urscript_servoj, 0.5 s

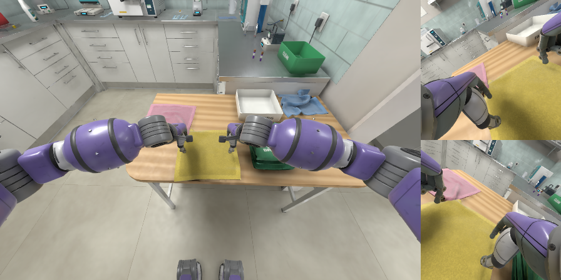R joints 80 41 -77 114 28 -73 74, 502 -79 848, 0 9 -100, 100 4 0, 29, tips 15 16 125, 15 77 125, 6 44 74, -10 40 66. L joints 80 45 -76 115 29 -71 73, 502 103 849, 0 -9 -100, -100 3 0, 28, tips 15 -17 124, 15 -77 125, 6 -44 74, -10 -41 66. Torso joints 432. Base. Head 0 52. Camera 161 0 1308, 62 0 -78, 0 -100 0
servoj([1.3998, 0.7203, -1.3411, 1.9885, 0.4887, -1.2677, 1.2938]) # right
rq_move(178) # right
set_thumb([0.015, 0.016, 0.125]) # right
set_index([0.015, 0.077, 0.125]) # right
set_middle([0.006, 0.044, 0.074]) # right
set_ring([-0.010, 0.040, 0.066]) # right
servoj([1.3949, 0.7884, -1.3319, 2.0055, 0.5109, -1.2308, 1.2804]) # left
rq_move(179) # left
set_thumb([0.015, -0.017, 0.124]) # left
set_index([0.015, -0.077, 0.125]) # left
set_middle([0.006, -0.044, 0.074]) # left
set_ring([-0.010, -0.041, 0.066]) # left
set_torso([0.432])
set_base([0.000, 0.000, 0.0000])
set_head([-0.0017, 0.9020])

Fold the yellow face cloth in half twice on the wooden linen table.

servoj([1.3525, 0.7034, -1.3555, 1.9412, 0.4319, -1.2259, 1.3019]) # right
rq_move(179) # right
set_thumb([0.016, 0.017, 0.125]) # right
servoj([1.3407, 0.7761, -1.3498, 1.9739, 0.4439, -1.1960, 1.2951]) # left
set_ring([-0.010, -0.041, 0.065]) # left
